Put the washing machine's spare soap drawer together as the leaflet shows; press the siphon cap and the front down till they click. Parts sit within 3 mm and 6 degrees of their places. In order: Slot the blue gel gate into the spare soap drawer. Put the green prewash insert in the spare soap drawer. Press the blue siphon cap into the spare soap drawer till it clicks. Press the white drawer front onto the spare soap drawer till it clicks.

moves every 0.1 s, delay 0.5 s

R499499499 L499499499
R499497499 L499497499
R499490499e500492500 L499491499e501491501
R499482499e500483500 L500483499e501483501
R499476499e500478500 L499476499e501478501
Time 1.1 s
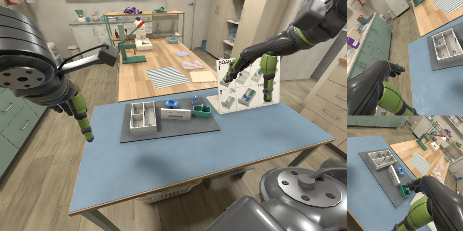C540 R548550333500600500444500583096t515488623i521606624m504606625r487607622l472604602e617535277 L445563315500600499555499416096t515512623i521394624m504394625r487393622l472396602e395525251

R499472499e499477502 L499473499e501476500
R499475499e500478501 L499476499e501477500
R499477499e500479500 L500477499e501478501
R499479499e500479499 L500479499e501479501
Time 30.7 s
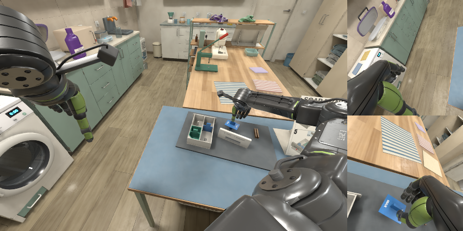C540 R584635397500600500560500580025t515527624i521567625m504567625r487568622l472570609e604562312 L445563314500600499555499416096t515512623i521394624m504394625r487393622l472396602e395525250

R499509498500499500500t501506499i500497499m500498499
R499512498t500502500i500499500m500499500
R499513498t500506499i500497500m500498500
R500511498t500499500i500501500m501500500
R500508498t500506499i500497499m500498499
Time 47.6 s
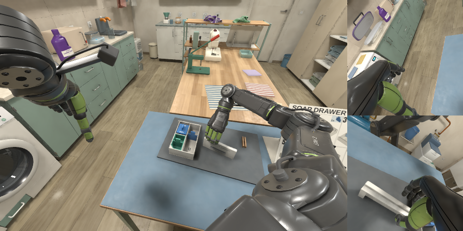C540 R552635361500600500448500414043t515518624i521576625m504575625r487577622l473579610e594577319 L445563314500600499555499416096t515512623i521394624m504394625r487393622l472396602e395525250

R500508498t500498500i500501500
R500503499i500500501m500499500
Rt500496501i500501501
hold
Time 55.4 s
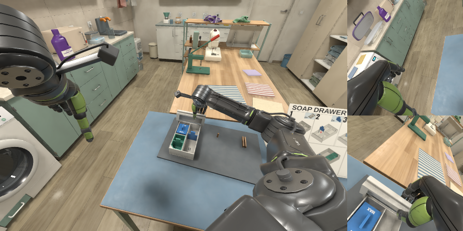C540 R528629397497600499525501597017t515528624i522561625m504561625r488561621l473559609e584584324 L445562314500600499555499416096t515512623i521394624m504394625r487393622l472396602e395525250

R500504499t501520494
R499504499
R499504498
R500504498
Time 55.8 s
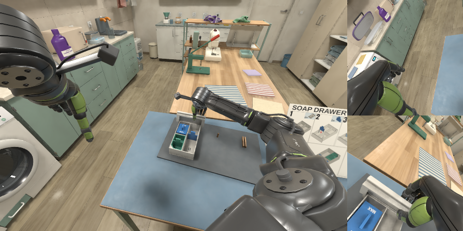C540 R529631397497600499525501597017t515528624i522561625m504561625r488561621l473559609e584585324 L445562314500600499555499416096t515512623i521394624m504394625r487393622l472396602e395525250

R500504498
R500504499
R499503499
R499503499
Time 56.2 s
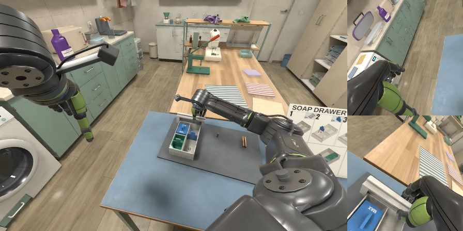C540 R529634397498600499525501597017t515528624i522561625m504561625r488561621l473559609e583586324 L445562314500600499555499416096t515512623i521394624m504394625r487393622l472396602e395525250

R500504499
R500504498
R500504498
R500504499
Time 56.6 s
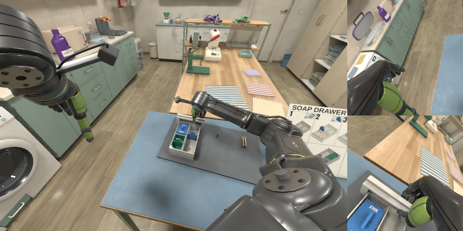C540 R529636397497600499525501597017t515528624i522561625m504561625r488561621l473559609e583587323 L445562314500600499555499416096t515512623i521394624m504394625r487393622l472396602e395525250

R500504499
R500504499
R500504498
R499503498
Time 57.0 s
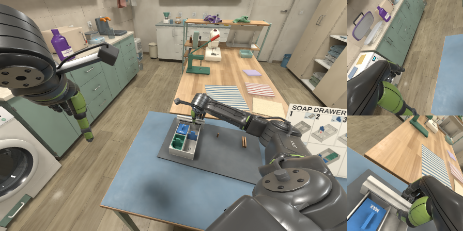C540 R529638397497600499525501597017t515528624i522561625m504561625r488561621l473559609e583588323 L445562314500600499555499416096t515512623i521394624m504394625r487393622l472396602e395525250

R499504498
R500498499
hold
hold
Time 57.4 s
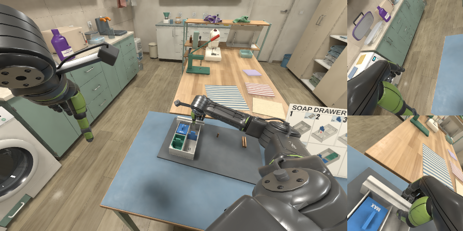C540 R529641397497600499525502597017t515528624i522561625m504561625r488561621l473559609e583589323 L445562314500600499555499416096t515512623i521394624m504394625r487393622l472396602e395525250

hold
hold
hold
R499502498t501520494r500498499
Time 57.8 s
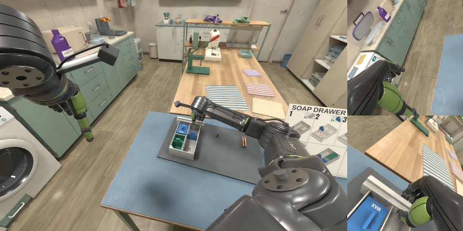C540 R529641397497600499525501597017t515529624i522561625m504561625r488561621l473559609e583589323 L445562314500600499555499416096t515512623i521394624m504394625r487393622l472396602e395525250

R499505498
R499508498
R499510498
R499510498
hold
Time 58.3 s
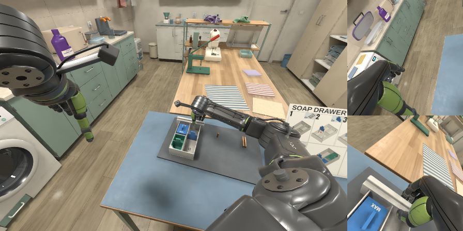C540 R529641397497600499525501597017t515529624i522561625m504561625r488561621l473559609e583589323 L445562314500600499555499416096t515512623i521394624m504394625r487393622l472396602e395525250

hold
R500503498
R500497497t501515496i499492498m500498500r500499500
R500497498t500505499i500497499m500499500r500499500l500499500
